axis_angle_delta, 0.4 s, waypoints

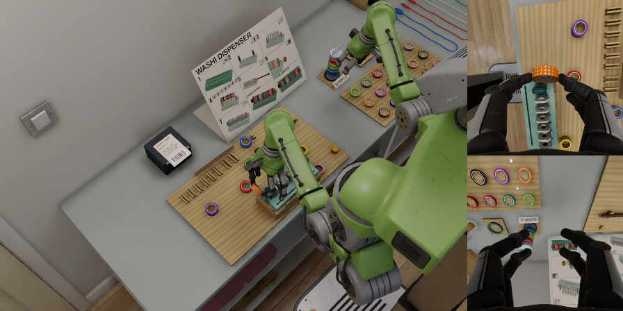R 541 -387 207, 28 0 -96, 0 100 0, 50, tips 18 -33 147, 18 33 147, -18 33 147, -18 -33 147. L 432 126 140, -3 26 -97, 99 -9 -6, 37, tips 18 26 147, 18 -27 147, -18 -66 147, -18 46 147. Base. Camera -85 640 1462, 42 -33 -84, -68 -74 -5

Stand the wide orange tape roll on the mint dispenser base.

right position: 0.0 0.0 0.0; rotation: 0.93 -0.36 -0.03 0.2; gripper: 5.0; thumb: 0.0 0.0 0.0; index: 0.0 0.0 0.0; middle: 0.0 0.1 0.0; ring: 0.0 -0.1 0.0
left position: -1.1 -4.1 -0.7; rotation: 0.98 -0.14 0.17 24.2; gripper: 2.3; thumb: 0.0 -1.1 -0.3; index: 0.0 1.4 -0.4; middle: 0.0 0.1 0.0; ring: 0.0 0.0 0.0
base: 0.1 -0.1 0.0
